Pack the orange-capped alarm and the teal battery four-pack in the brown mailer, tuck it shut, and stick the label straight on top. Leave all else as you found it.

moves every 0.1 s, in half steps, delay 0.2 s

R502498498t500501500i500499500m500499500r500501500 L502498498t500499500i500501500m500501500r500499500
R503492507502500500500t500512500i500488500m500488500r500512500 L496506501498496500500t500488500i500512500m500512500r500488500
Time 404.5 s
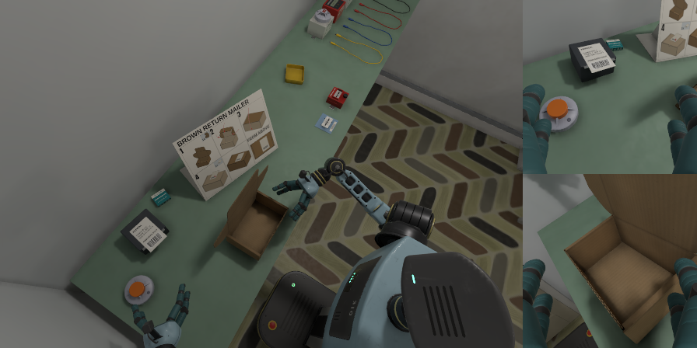C563 R543735342424543451462531587112t519434631i519566631m481566631r481434631e640727319 L451714258471552580591490539112t519566631i519434631m481434631r481566631e526728191

R504482517506500499500 L485518503494490499500t500488500i500512500m500512500r500488500
R507464541515502499500t500511499i500489499m500489499r500511499 L465540509488480497500t500489500i500511500m500511500r500489500
R513442564523502497500t500511499i500490499m500490499r500510499 L446562515483470494500t500489500i500511500m500511500r500489500
R516426583529502496500t500512500i500489500m500489500r500511500 L428582519479462493500t500493500i500507500m500507500r500493500
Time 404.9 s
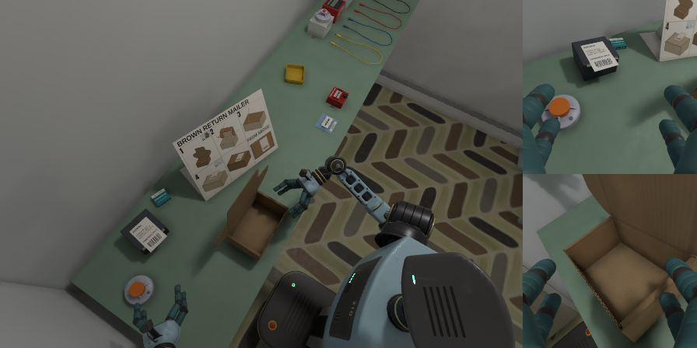C563 R544733344424544452462530587094t519445631i519555632m481555632r481444632e640727319 L449715258469554578590490542095t519555631i519444631m481444631r481556631e526728192

R518414594534502495500t500506500i500488500m500488500r500512500 L418592521475456492500t500492500i500513501m500513501r500487501
R517412598534502495500t500509500i500486500m500486500r500514500 L416596520475452494500t500497500i500504500m500504500r500496500
R518412596534502495500t500504500i500496500m500496500r500504500e483460584 L416594520473452494500t500499500i500500499m500500499r500500499
R515424583529502496500t500511499i500487499m500487499r500513499 L427582517477458495500t500488499i500516498m500516498r500484498
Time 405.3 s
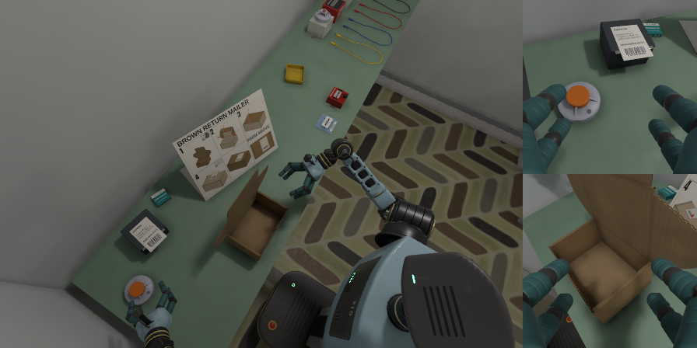C563 R546724356425552459463518591072t519456631i519545631m481545631r481455631e640723330 L439727260459563567581491558077t519546631i519453632m481453632r481547632e523728196

R513440564523502497500t500499500i500502500m500502500r500499500 L444562514482466498500t500499500i500501500m500501500r500499500
R508462539516502500500t500498500i500503500m500503500r500497500 L465540509488478499500t500502500i500498500m500498500r500502500
R506480518 L483520502
hold
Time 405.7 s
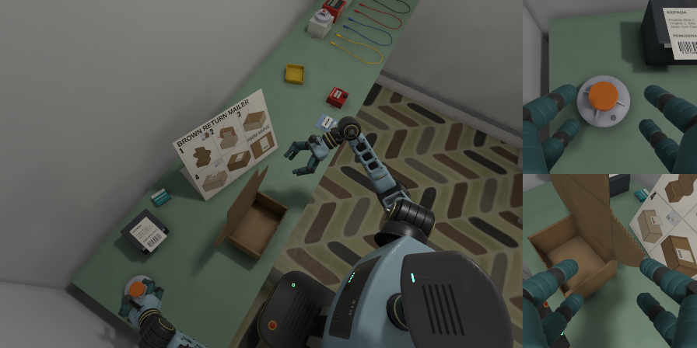C563 R548711370426560469464504593054t519464631i519534631m481534631r481466631e637717343 L426741263448572546565498576059t519538631i519463631m481463631r481537631e519726204

R502496498
hold
hold
hold
hold
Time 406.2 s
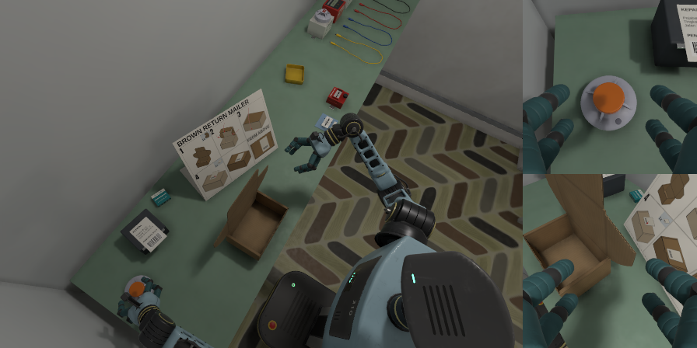C563 R549709373426561472465500594063t519460631i519540631m481540631r481460631e637716344 L424744264446573542561500579072t519544631i519456631m481456631r481544631e518726206

L503498497
R503498495
hold
L501498496
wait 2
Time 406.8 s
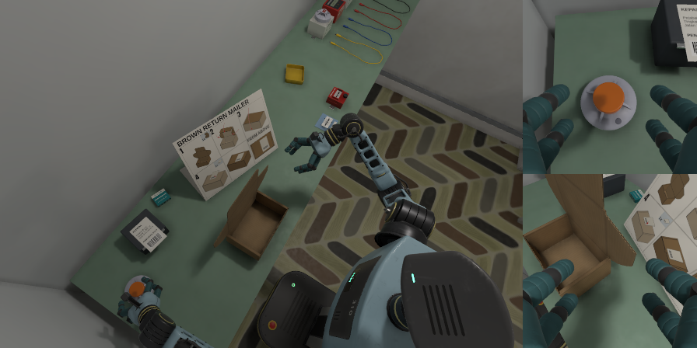C563 R549709373426561472465500594063t519460631i519540631m481540631r481460631e637716344 L424744264446573542561500579072t519544631i519456631m481456631r481544631e518726206

hold
L496506501i500501500m500501500r500499500
L490516506t500496500i500507500m500507500r500493500
L481532514t500497500i500503500m500503500r500497500
L473546521t500495500i500507500m500507500r500493500
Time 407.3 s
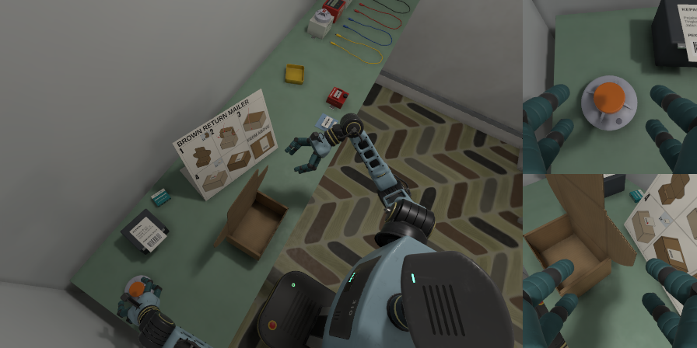C563 R549709373426561472465500594063t519460631i519540631m481540631r481460631e637716344 L423744264446573542561500579071t519544631i519456631m481456631r481543631e518726206

L468554524t500496500i500504500m500504500r500496500
L468554526t500496499i500507499m500507499r500493499
L471548522t500489499i500516498m500516498r500484498
L476540517t500499500i500499500m500499500r500501500
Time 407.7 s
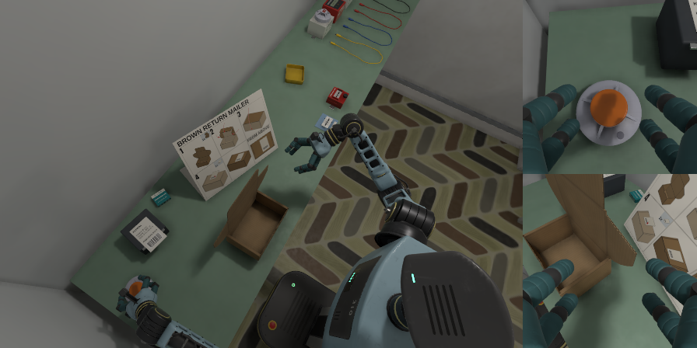C563 R549709373426561472465500594063t519460631i519540631m481540631r481460631e637716344 L419752267446573542561500579059t519538631i519463631m481463631r481537631e516724209

L483528511i500496500m500496500r500504500
L490518506
hold
hold
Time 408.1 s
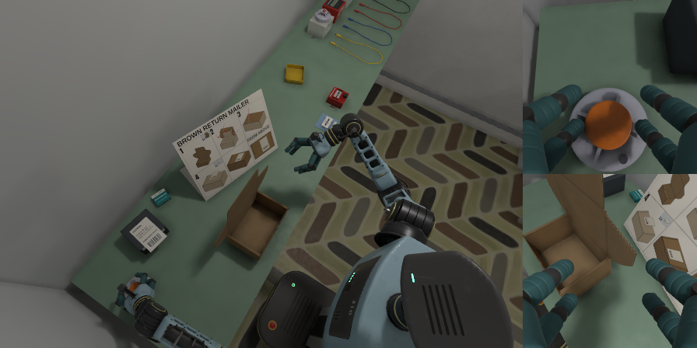C563 R549709373426561472465500594063t519460631i519540631m481540631r481460631e637716344 L415758270446573542561500579054t519535631i519466631m481466631r481534631e513722213

L500500498
Lt500495500i500505500m500505500r500495500
hold
Lt500495500
Lt500495500i500505500m500505500r500495500
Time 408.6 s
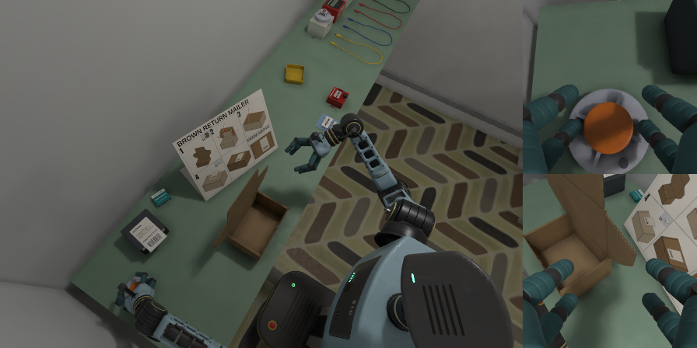C563 R549709373426561472465500594063t519460631i519540631m481540631r481460631e637716344 L414759271446573542561500579055t519535631i519465631m481465631r481535631e512722213

Lt500495500i500505500m500505500r500495500
Lt500497499i500505499m500505499r500495499
Lt500493498i500512497m500513497r500487497
Lt500489497i500518495m500521495r500479495
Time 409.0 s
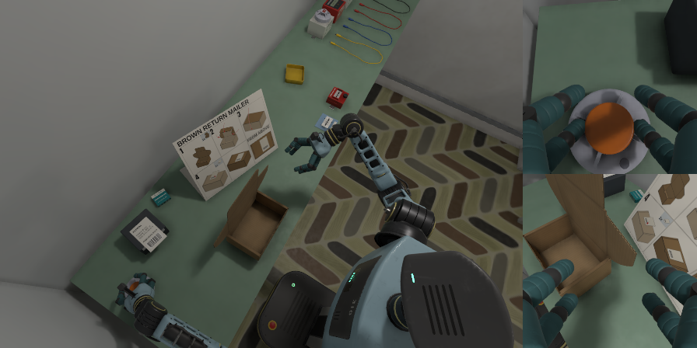C563 R549709373426561472465500594063t519460631i519540631m481540631r481460631e637716344 L414759271446573542561500579042t519529631i519471631m481469631r481530631e512722213

Li500514496m500519495r500481495
Lt500505502i500492503m500502501r500498501
Li500487504m500503501
hold
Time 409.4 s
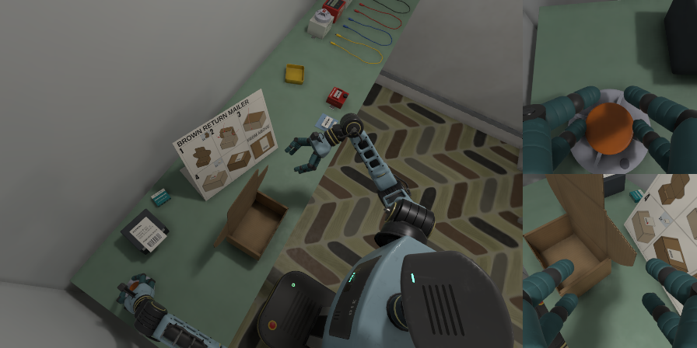C563 R549709373426561472465500594063t519460631i519540631m481540631r481460631e637716344 L414759271446573542561500579016t519518628i519486627m481471631r481529631e512722213

R500500498 Lm500505500r500496500
Lm500506499r500495499
hold
R500498498 L500494498m500506499r500494499
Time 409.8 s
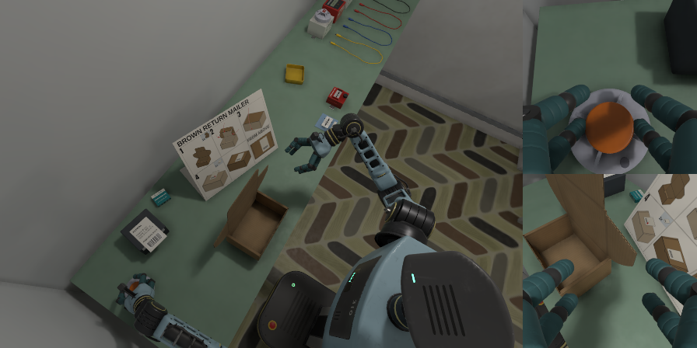C563 R549709373426561472465500594063t519460631i519540631m481540631r481460631e637716344 L414759271446573542561500579037t519527631i519474631m481470632r481530632e512722213

L503482497m500507499
L511464494r500493499
L524446493500504500500m500508498
L548436496502510500500r500492499
L576438498502518500500m500509498r500492498
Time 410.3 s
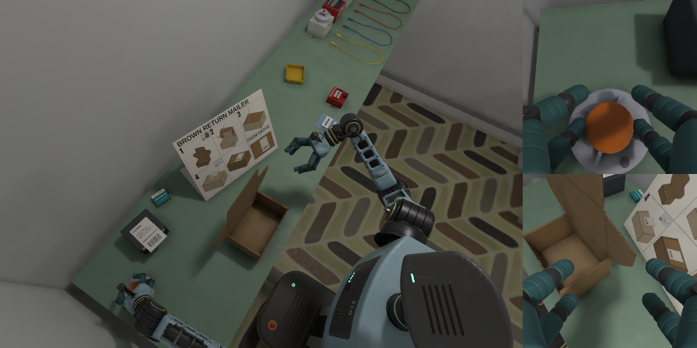C563 R548709373426561472465500594063t519460631i519540631m481540631r481460631e637716344 L414757271446573541561500579037t519527631i519473631m481470632r481530632e513722213

L606446503504526501500r500491498
L629454508504534501500m500509498r500490498
L643460511504540501500
L649462512504542501500m500510498r500489498e561524444
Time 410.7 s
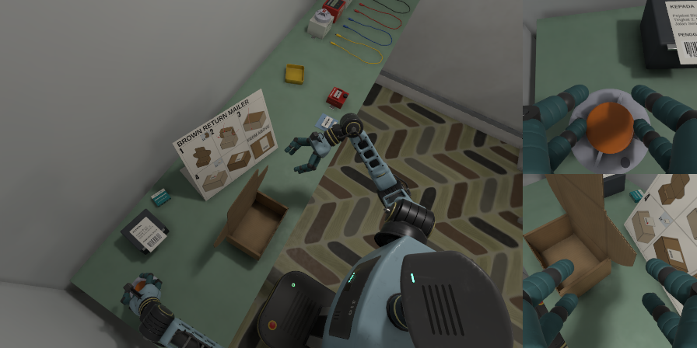C563 R549709373426561472465500594063t519460631i519540631m481540631r481460631e637716344 L422748270448573545566500576037t519527631i519473631m481471631r481530632e518726208

L649464512504542501500
L649466512504542501500m500511498
L650466517502544500500r500488497
L649468522502548500500
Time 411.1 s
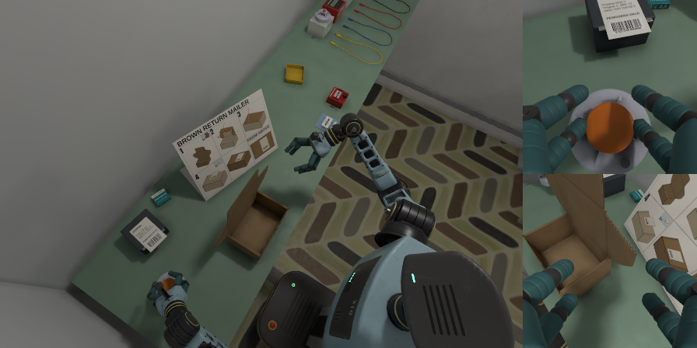C563 R549709373426561472465500594063t519460631i519540631m481540631r481460631e637716344 L448741272459571557581500558038t519527631i519473631m481471631r481530632e529730200

L644470536502552500500m500512497r500487497
L639472549500556498500r500487497
L634474562500560498500m500513497
L632476570498562498500r500486497
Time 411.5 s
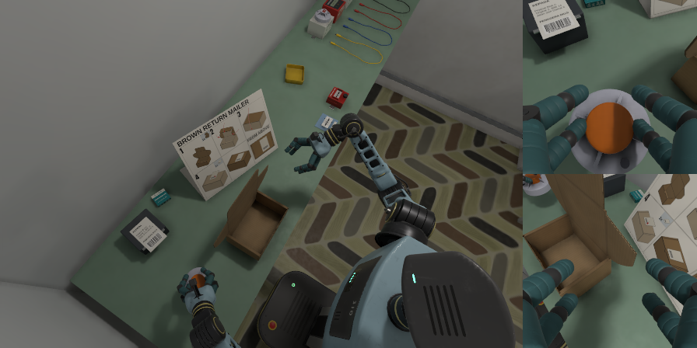C563 R549709373426561472465500594063t519460631i519540631m481540631r481460631e637716344 L472736276473570566593501536038t519527631i519473631m481471631r481529631e537732193

L624480578498562498500
L614484587496558499500m500514497
L597492597496554499500r500485497
L580498610496550499500m500515497
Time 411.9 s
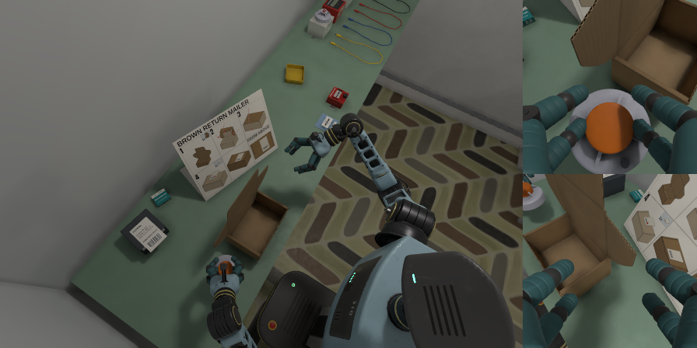C563 R549709373426561472465500594063t519460631i519540631m481540631r481460631e637716344 L494732287496571571600501504038t519527631i519473631m481471631r481529631e535732195

L567502615496544499500r500484496
L558504617496540501500
L549504603496534501500m500516496
L540502580498528502500r500483496
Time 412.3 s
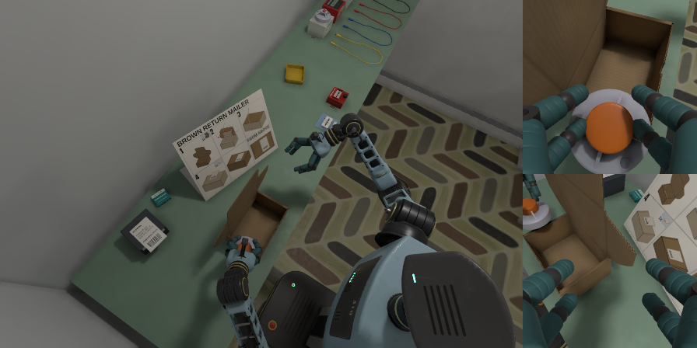C563 R549709373426561472465500594063t519460631i519540631m481540631r481460631e637716344 L509732304516573567597500476038t519527631i519473631m481471631r481529631e529730208

L526500551m500517496
L515498524500510500500
hold
Lm500518495r500482495
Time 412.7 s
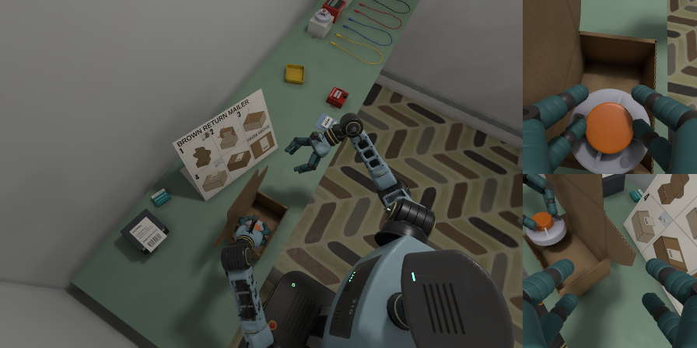C563 R549709373426561472465500594063t519460631i519540631m481540631r481460631e637716344 L516733319527575561592500460038t519527631i519473631m481471631r481529631e525727221

hold
hold
L500508502m500519495r500481495
L501520506500502502500
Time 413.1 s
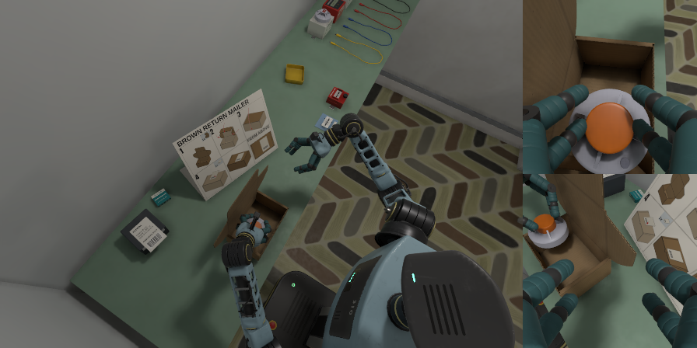C563 R549709373426561472465500594063t519460631i519540631m481540631r481460631e637716344 L517732320528574561591500459038t519527631i519473631m481471631r481529631e525726223

L499538512498504502500
L499556516498506502500m500520495r500480495
L497570516498504502500
L497580514498504502500
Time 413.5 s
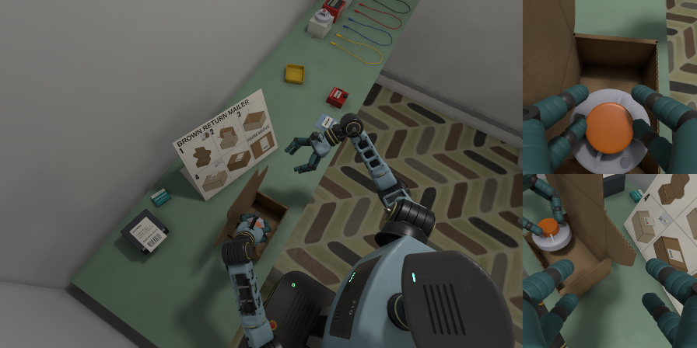C563 R549709373426561472465500594063t519460631i519540631m481540631r481460631e637716344 L517736322528575560590500457038t519527631i519473631m481471631r481529631e525726223

L498580508m500521494r500479494
L500576502
L500564498
L499550496m500522494
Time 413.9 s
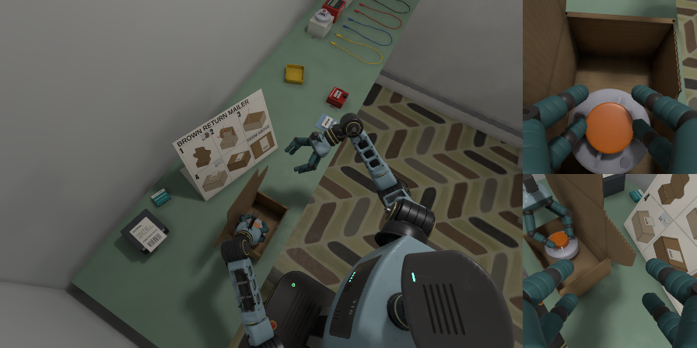C563 R549709373426561472465500594063t519460631i519540631m481540631r481460631e637716344 L516749325529576558589499455038t519527631i519473631m481471631r481529631e526726223

L499534496r500478494
L499520496t500506500i500494500m500516495r500484495
L501510496t500510500i500490500m500512496r500488496
Lm500510497r500490497
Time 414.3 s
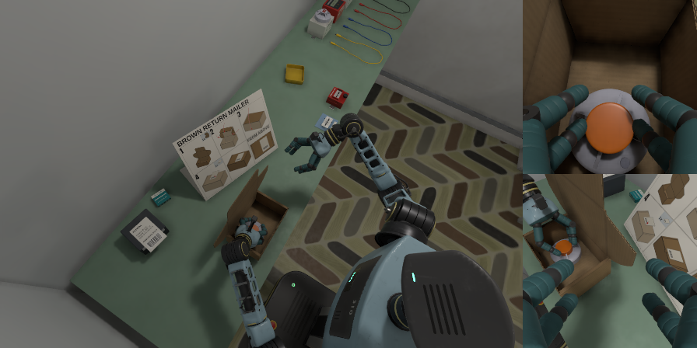C563 R549709373426561472465500594063t519460631i519540631m481540631r481460631e637716344 L516758325529576558589500455038t519527631i519473631m481471631r481529631e528727222

Lm500509497r500491497
Lm500508498r500492498
Lm500507498r500494498
Lm500505499r500495499
Lm500504499r500496499
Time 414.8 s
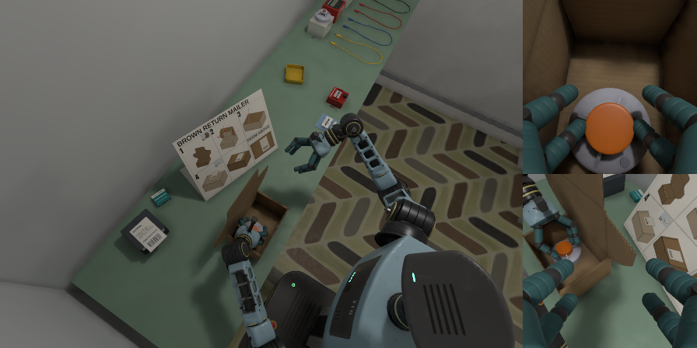C563 R549709373426561472465500594063t519460631i519540631m481540631r481460631e637716344 L516759325529576558589500455057t519537631i519464631m481470630r481530630e528727222

Lm500503499r500497499
Lm500502500r500498500
Lm500501500r500499500
Lm500499500r500501500
Lm500498500r500502500
Lm500497501r500502501
Lm500496501r500504501
L500494498m500496501r500504501
L500482498m500497500
L503460495r500502500
L504436491502498500500
L505412477504494499500
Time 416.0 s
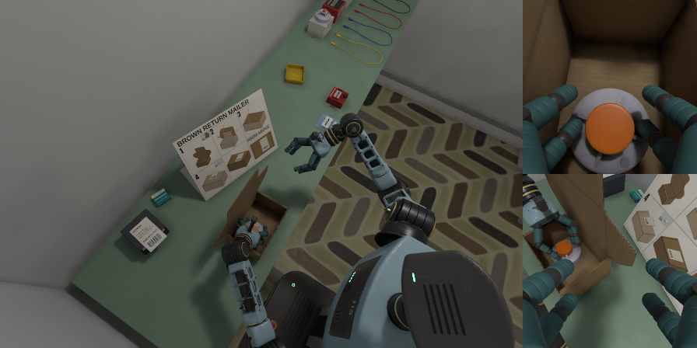C563 R549709373426561472465500594063t519460631i519540631m481540631r481460631e637716344 L516758325529576558589500455057t519537631i519464631m481465631r481535631e528727222

L505398458507490497500
L496398434507484495500t500511500i500489500m500489500r500511500
L485412411509478496500
L464434392509470496500
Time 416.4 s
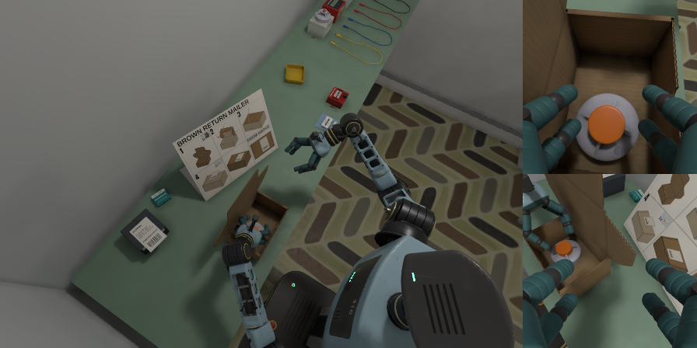C563 R549709373426561472465500594063t519460631i519540631m481540631r481460631e637716344 L516746322527575560591500458057t519537631i519464631m481464631r481536631e527728220

L449456378511466496500
L432472379509460496500m500498500
L421482386509456498500e535510416
L409486402506450499500r500501500
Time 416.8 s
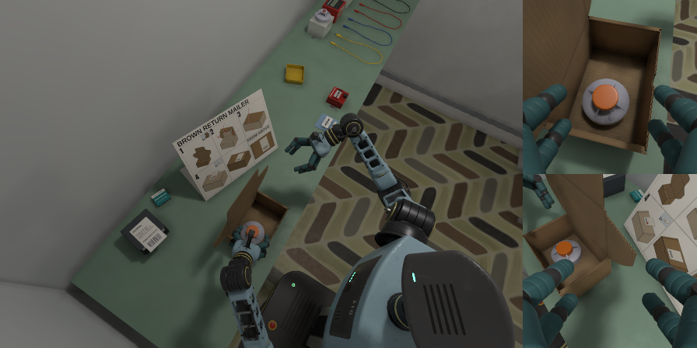C563 R549709373426561472465500594063t519460631i519540631m481540631r481460631e637716344 L511733307519571568596500472078t519547631i519453631m481454631r481546631e529730208

L398490416504444501500
L391492427504438501500
L388494432504436501500
L386494434504436501500
